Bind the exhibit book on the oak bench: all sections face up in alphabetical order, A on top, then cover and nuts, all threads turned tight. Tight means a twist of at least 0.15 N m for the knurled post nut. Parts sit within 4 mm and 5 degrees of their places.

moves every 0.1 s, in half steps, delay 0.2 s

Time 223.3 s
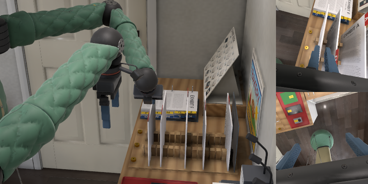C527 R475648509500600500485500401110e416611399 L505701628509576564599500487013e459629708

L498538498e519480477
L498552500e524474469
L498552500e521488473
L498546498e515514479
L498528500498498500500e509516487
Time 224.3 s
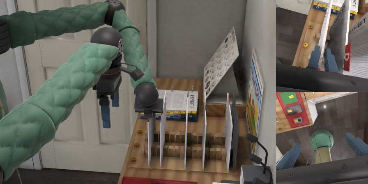C527 R475648509500600500485500401110e416611399 L506716628508577564599500488013e463627704

hold
hold
hold
hold
hold
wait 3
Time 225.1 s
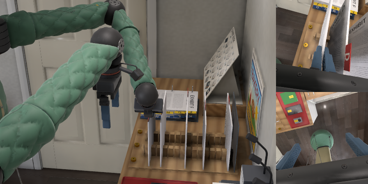C527 R475648509500600500485500401110e416611399 L505716628508577564599500487004e463627704

hold
hold
L496496500
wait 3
L498478500
L498456500
L498422500
L496394504e494454506
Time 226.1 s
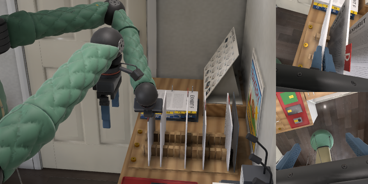C527 R475648509500600500485500401110e416611399 L505715628508577564599500487004e462627705

L499376516e485444517
L502368532e474444529
L503370554e462454540
L506364568e452442547
L508366578e448430543
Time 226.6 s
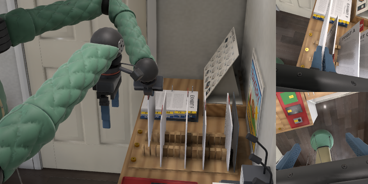C527 R475648509500600500485500401110e416611399 L506690631508577563599500488004e457615711

L506376578502502500500e446430539
L508392576502512504500e446446539
L508416578505522510500e448464537
L508454576507532520500e456468528
L508482574510540528500e461476524
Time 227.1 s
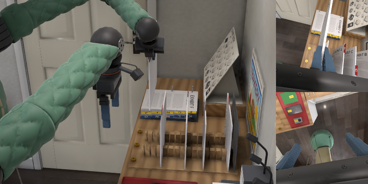C527 R475648509500600500485500401110e416611399 L508659650509577563599501484004e441599725

L506500572514544533500e471492520
L504510568518544535500e481504515
L504516568522542535500e487506511
L504518566524542535500
L506524568528544533500
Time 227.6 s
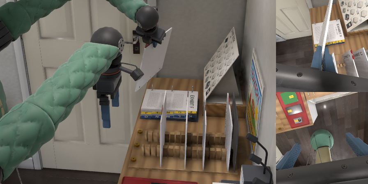C527 R475648509500600500485500401110e416611399 L511655669513574566584527453004e428596734

L506528566530542530500
L506534566532542528500
L508542566533542526500
L508558566535542524500e485540517
L510574566537542522500e481560521
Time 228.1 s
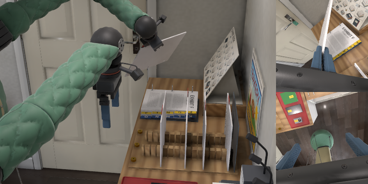C527 R475648509500600500485500401110e416611399 L513662687521561576551560438004e421600740

L510594566539542518500
L509606562541542514500
L509620554541542512500e508532500
L508628542541542510500e524530491
L508632528542542506500e547528477
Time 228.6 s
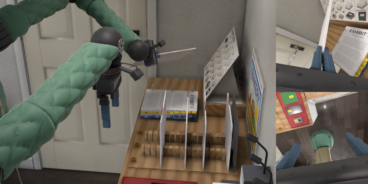C527 R475648509500600500485500401110e416611399 L517683705543540581516585450004e413613746

L505634516542540504500e568532464
L504634504540534500500e586544453
L502632498536528498500e589562445
L500618494530518498500
L498606496524510499500
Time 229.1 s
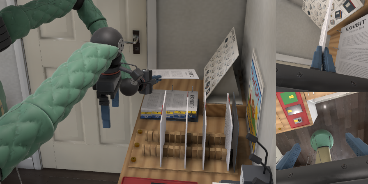C527 R475648509500600500485500401110e416611399 L519717712569514571499598482004e422621742

L498574496516504497500
L496542496e534544470
L496514496e515528485
hold
L498494498502500498500
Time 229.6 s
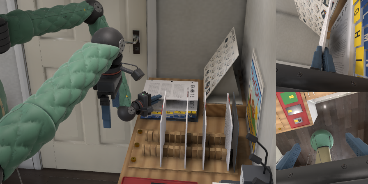C527 R475648509500600500485500401110e416611399 L520741712575501566500600499004e435635732

hold
hold
hold
Le500516498
L498494498
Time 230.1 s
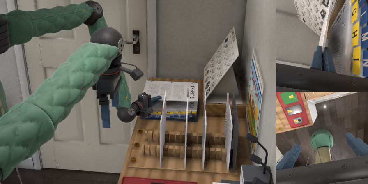C527 R475648509500600500485500401110e416611399 L520741711575501566500600499004e435636732

L498494498e494520502
L500498494500502498500e498516500
L498506496e496524500
L500514498496502498500e498526498
L498522500492500500500e492534500
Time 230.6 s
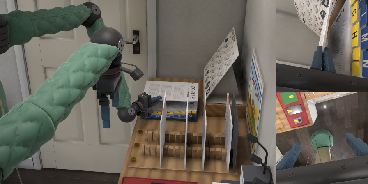C527 R475648509500600500485500401110e416611399 L520742711575501566500600499004e432639734

L498522500492500500500e492532500
L496518500494500500500e496526498
Le502516496
L498500498
hold
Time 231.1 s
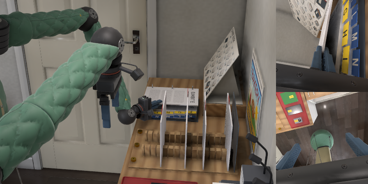C527 R475648509500600500485500401110e416611399 L520747711576506565499600492004e428645736

hold
hold
L496494500
hold
L496492500
